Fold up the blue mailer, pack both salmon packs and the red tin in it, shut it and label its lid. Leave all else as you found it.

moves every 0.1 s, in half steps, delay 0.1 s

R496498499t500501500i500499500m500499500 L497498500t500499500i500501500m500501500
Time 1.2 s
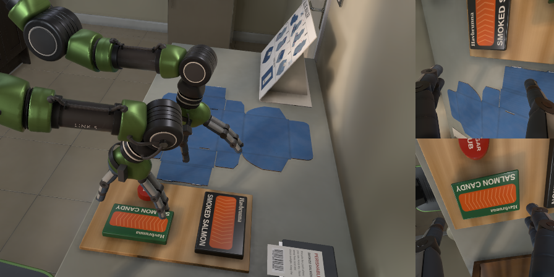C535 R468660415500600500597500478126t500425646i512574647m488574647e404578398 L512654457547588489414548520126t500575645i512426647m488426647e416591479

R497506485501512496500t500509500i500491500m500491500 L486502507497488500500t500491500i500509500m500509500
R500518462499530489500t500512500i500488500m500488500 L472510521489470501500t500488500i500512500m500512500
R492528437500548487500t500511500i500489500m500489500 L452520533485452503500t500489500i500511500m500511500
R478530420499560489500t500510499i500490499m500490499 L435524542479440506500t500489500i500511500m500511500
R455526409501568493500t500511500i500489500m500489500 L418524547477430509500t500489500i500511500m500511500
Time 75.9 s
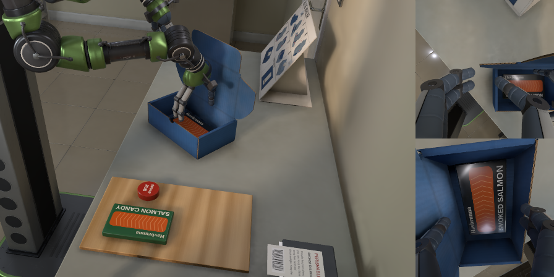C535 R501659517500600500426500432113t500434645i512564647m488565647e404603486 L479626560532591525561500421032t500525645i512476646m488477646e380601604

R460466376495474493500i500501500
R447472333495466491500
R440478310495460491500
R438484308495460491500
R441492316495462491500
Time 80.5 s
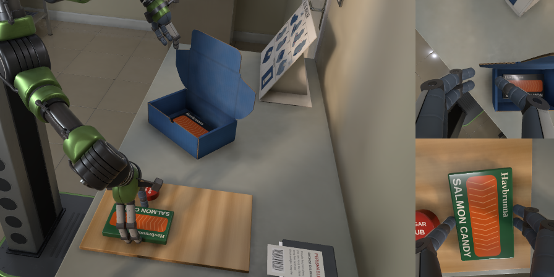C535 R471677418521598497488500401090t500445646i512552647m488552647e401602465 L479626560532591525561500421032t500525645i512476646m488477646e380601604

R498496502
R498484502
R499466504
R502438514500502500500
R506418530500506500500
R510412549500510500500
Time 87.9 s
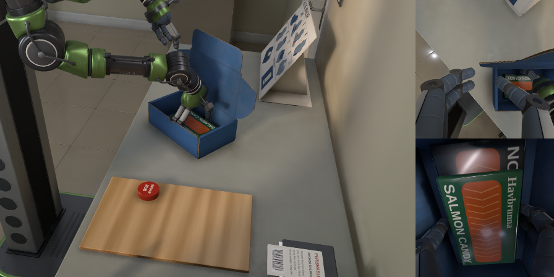C535 R500680520500600500426500432109t500436646i512562646m488563647e406602487 L479626560532591525561500421032t500525645i512476646m488477646e380601604

Rt500502501i500497501m500498501
Rt500507501i500491501m500494501
Rt500513502i500487502m500488502
Rt500514502i500487502
Rt500515501i500487501m500488501
hold
R498496500
R496492502t500514502
R493492507
R487492512
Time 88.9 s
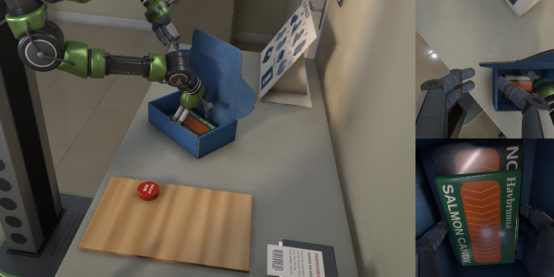C535 R499680520500600500426500432105t500439645i512561646m488561647e406602487 L479626560532591525561500421032t500525645i512476646m488477646e380601604

R486494514
R484496514
R487500512
R491502507
hold
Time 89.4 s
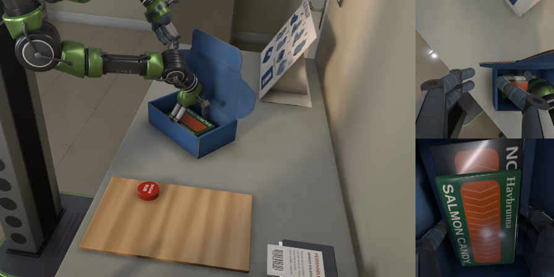C535 R497679523500600500426500432105t500439645i512560646m488561647e404603487 L479626560532591525561500421032t500525645i512476646m488477646e380601604

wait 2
Rt500507501i500494501m500495501
Rt500501500i500501500m500501500
Rt500499500i500502500m500502500
Rt500497500i500503500m500503500
Rt500496500i500503500m500503500
Rt500497500
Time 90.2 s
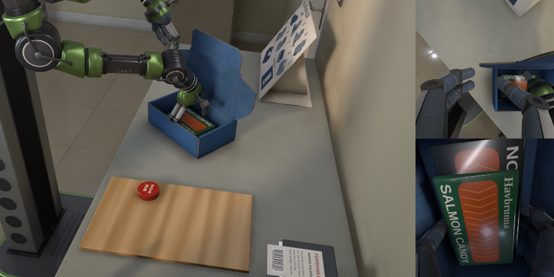C535 R497680523500600500426500432110t500436645i512563646m488563647e404603487 L479626560532591525561500421032t500525645i512476646m488477646e380601604

Rm500502500
Ri500502500m500502500
R498476498i500503500
R498430500
R498396500
R498384500i500502499
R492400487i500500499m500499500
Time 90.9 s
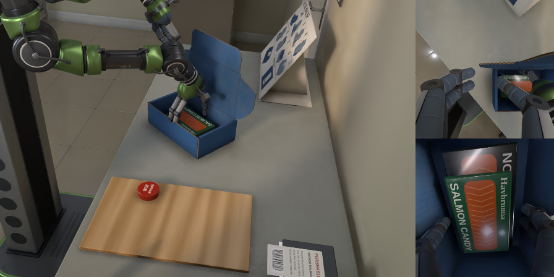C535 R497671523500600500426500432114t500434645i512566647m488565647e402603486 L479626560532591525561500421032t500525645i512476646m488477646e380601604

R486424468500502500500m500499500
R474444423498506500500i500499500 L501512492498498500500
R459458370498508500500 L507532477496496502500
R446468329500510502500 L511552462497494504500
R440478314500512502500 L515562456497492504500
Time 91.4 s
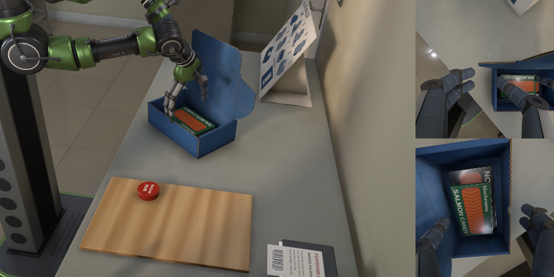C535 R494655513501600500425500434114t500434645i512565646m488565647e395604483 L479628559532592525562500422032t500525645i512476646m488477646e381602603

R441490318500512500500 L515568458497492504500
R444500328498510500500 L514570464495494505500
R449510337498510500500 L510572470495494505500
R452518343498510500500 L509572475
R451530347498510500500 L505572479498496502500
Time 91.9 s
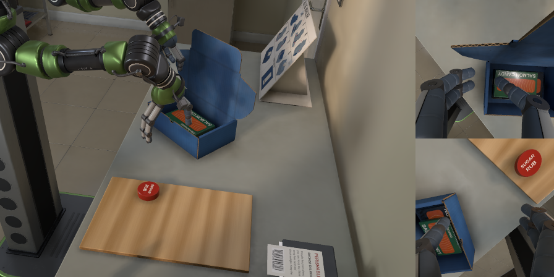C535 R482653475500600501420501440114t500434645i512565646m488565647e384604482 L483642551527593524566500425032t500525645i512476646m488477646e387603601

R451540349498510500500 L504572483
R458536374498508500500 L501572490498498500500
R474524421 L499574494
L498576498
L498578500
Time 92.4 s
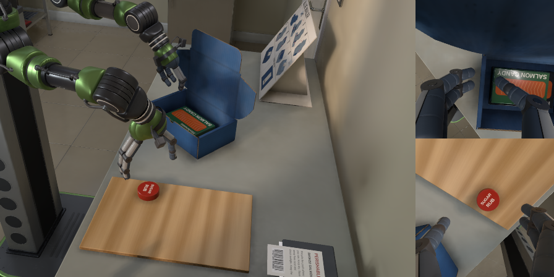C535 R474659448501600500416501445114t500434645i512565646m488565647e385604483 L484658547525594523568500426032t500525645i512476646m488477646e389603600

L498564502
L498540502
hold
hold
hold
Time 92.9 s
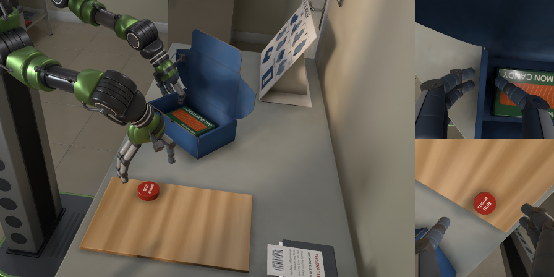C535 R473660446500600500416500446114t500434645i512565646m488565647e385604482 L484670547525594523568500426032t500525645i512476646m488477646e390603599

R500526500t500505500i500495500m500497499 Lt500497500i500503500m500503500
R500552500t500513500i500487500m500489499 Lt500496500m500504500
R500570500i500487500m500489500 Li500504500
R500570500t500512500i500487500m500487500 Lt500496500i500504500m500504500
R498560500t500512500i500487500m500487500 Lt500496500m500504500
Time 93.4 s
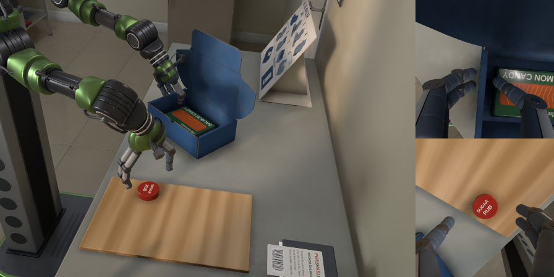C535 R474667446500600500416500446095t500444645i512555646m488556646e386604482 L484670547525594523568500426026t500522645i512479646m488480646e390603599

R498548500t500503500i500497500m500497500 Lt500496500i500504500m500504500
R498534500t500508500i500494500m500495500 Lt500496500m500504500
R498522500t500501500i500499500m500499500 Lt500496500i500504500m500504500
R498512500t500506500i500495500m500494500 Lt500496500m500504500
Rt500502500i500498500m500497500 Lt500496500i500504500m500499500
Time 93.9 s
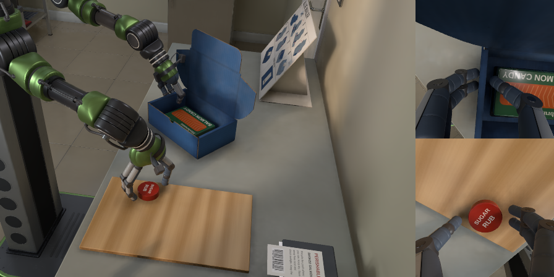C535 R474677446500600500416500446074t500454645i512545646m488546646e387604481 L484670547525594523568500426015t500516645i512484646m488484646e390603599

Rt500505500i500496500m500497500 Lt500496500i500499500
Rt500501500i500499500 Lt500496500
Rt500499500 Lt500496500
Lt500496500
Rt500499500 Lt500496500
Lt500498500
Lt500491495i500508497m500508497
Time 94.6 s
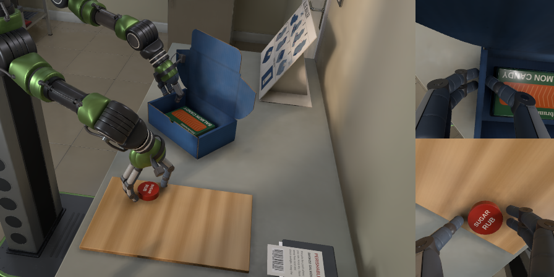C535 R474677446500600500416500446069t500456645i512542646m488543646e387604481 L484670547525594523568500426008t500508645i512483646m488483647e390603599

Lt500481489i500517494m500517494
Rt500505500i500495500m500495500 Lt500478486i500520492m500520492
Lt500483490i500516494m500516494
Rt500505500i500495500m500495500 Lt500485492i500513495m500514495
Rt500505500i500495500m500495500 Lt500487494i500512496m500512496
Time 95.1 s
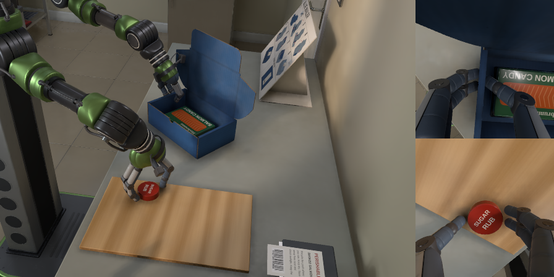C535 R474677446500600500416500446061t500460645i512538646m488539646e387604481 L484670547525594523568500426004t500506644i512485646m488485646e390603599

Rt500505500i500495500m500495500 Lt500488494i500511496m500511496
Rt500505500i500495500m500495500 Lt500489494i500510496
Rt500505500i500495500m500495500 L498498500t500489495i500510497m500510497
Rt500501500i500495500m500495500 Lt500490495
Rt500503500i500498500m500498500 Li500509497
Rt500508498i500495499m500495499
Rt500514497i500492499m500492499
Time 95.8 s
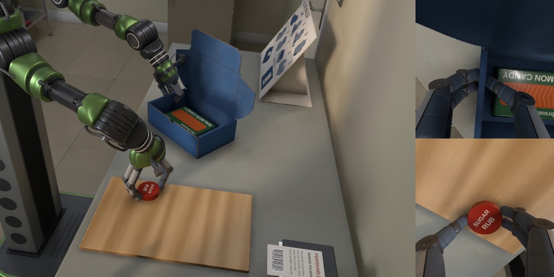C535 R474677446500600500416500446051t500465646i512533647m488533647e387604481 L484670547525594523568500426005t500507644i512485646m488485646e390603599

Rt500514496i500491498m500491498 Lm500509497
Rt500514497i500489498m500489498 L502498502500504500500t500491496
L511498507500512500500
R498490502 L521498509500522500500
R498476502 L530498514500530500500
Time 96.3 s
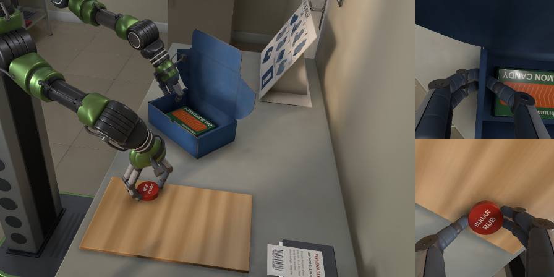C535 R474677446500600500416500446048t500467645i512533646m488533647e387604481 L485670548526594522565500424005t500507644i512485646m488485646e390603599

R501452506 L536498514500536500500
R506428515 L542498515500540498500
R512412531 L548498512500544498500
R520414546 L552498510498548498500
R529426569 L557498507498552498500
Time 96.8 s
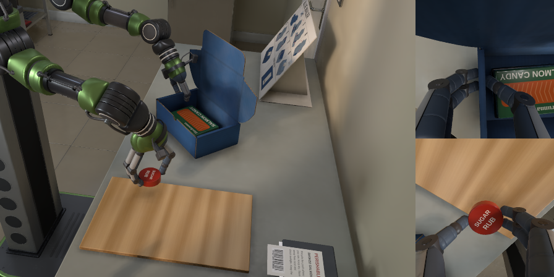C535 R475665449500600499416500446048t500467645i512533646m488533647e385604482 L493670550531594515542500409005t500507644i512484646m488486646e391604596

R542440597 L559498503498552498500
R556450624 L560498498500554498500
R567460645 L558498495500554500500i500511496m500506497
R570470655 L556498493500552500500
R568480653 L553498489500550500500
